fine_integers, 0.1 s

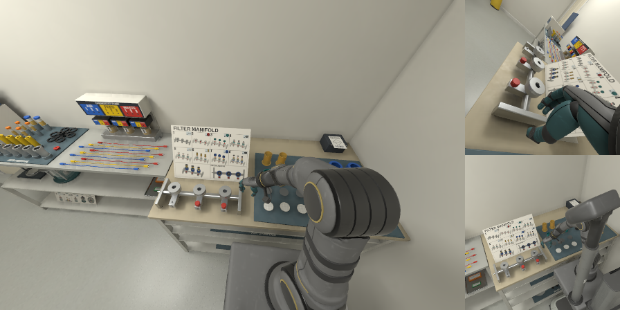R 382 139 929, -1 0 -100, 43 91 -1, 36, tips 13 15 105, 18 63 106, 3 64 105. Base. Camera 19 168 1549, 68 8 -73, 11 -99 0
38199,13885,92910,-6830,-30604,76,3627,1265,1490,10463,1812,6345,10559,330,6409,10505,0,0,0

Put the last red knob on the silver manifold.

40065,6895,92485,-9938,-29738,76,3591,1228,1516,10470,1815,6338,10511,337,6350,10496,-7,-2,0
